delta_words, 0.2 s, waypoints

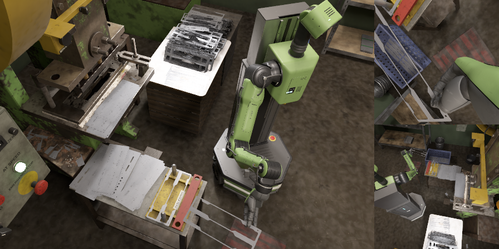R 243 1112 380, -26 24 -94, -9 96 27, 0, tips 13 42 124, 19 54 125, 4 50 125, -12 45 119. Base. Camera 1978, 1 79 61, 100 -1 0

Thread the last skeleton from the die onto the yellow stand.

R left 1 tipaway 0t501527487i500481491m501492496r500500500 B500500503
